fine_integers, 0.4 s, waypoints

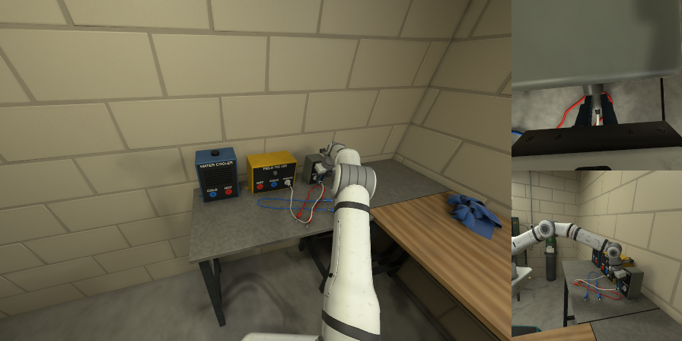R 805 -179 917, 26 7 -96, 28 -96 0, 14. Base. Camera 13 153 1488, 84 3 -54, 4 -100 0
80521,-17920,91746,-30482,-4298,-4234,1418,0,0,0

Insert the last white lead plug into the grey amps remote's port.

82498,-17249,91746,-30300,-4413,-4885,37,-58,0,0
